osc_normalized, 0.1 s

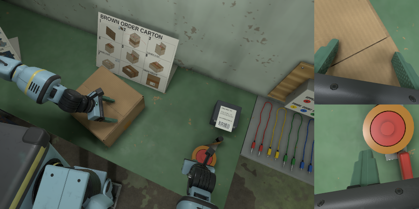R 198 -581 129, 42 2 -91, -7 -100 -5, 0. L 355 -192 142, 24 -58 -78, -93 -38 0, 88. Base. Camera 23 -460 1054, 40 8 -91, 19 -98 0

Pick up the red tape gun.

[-0.026, -0.020, -0.003, 0.000, 0.000, 0.000, 0.98, 0.000, 0.000, 0.000, 0.000, 0.000, 0.000, -0.60, 0.000, 0.000, 0.000]
